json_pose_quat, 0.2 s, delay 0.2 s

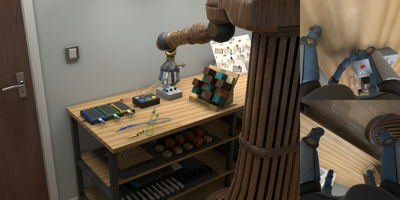R 411 -497 283, 0 0 -100, 0 100 0, 195, tips 0 -110 179, 109 0 179, 0 109 179, -109 0 179. L 813 159 31, -12 10 -99, -64 -77 0, 3, tips 0 9 163, 116 0 177, -1 -13 164, -128 0 171. Base. Camera -1331 1166 938, 85 -34 -39, -38 -93 -1
{"right": {"position": [0.411, -0.497, 0.283], "rotation": [0.001, 0.000, -1.000, 0.000], "gripper": 0.195, "thumb": [0.000, -0.110, 0.179], "index": [0.109, 0.000, 0.179], "middle": [0.000, 0.109, 0.179], "ring": [-0.109, 0.000, 0.179]}, "left": {"position": [0.813, 0.159, 0.031], "rotation": [0.026, -0.937, 0.340, 0.072], "gripper": 0.003, "thumb": [0.000, 0.009, 0.163], "index": [0.116, 0.000, 0.177], "middle": [-0.001, -0.013, 0.164], "ring": [-0.128, 0.000, 0.171]}, "base": [0.000, 0.000, 0.000]}

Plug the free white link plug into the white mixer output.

{"left": {"position": [0.814, 0.157, 0.032], "rotation": [0.024, -0.938, 0.340, 0.067], "gripper": 0.000, "thumb": [0.001, 0.006, 0.160], "middle": [-0.002, -0.001, 0.155], "ring": [-0.122, 0.000, 0.175]}}
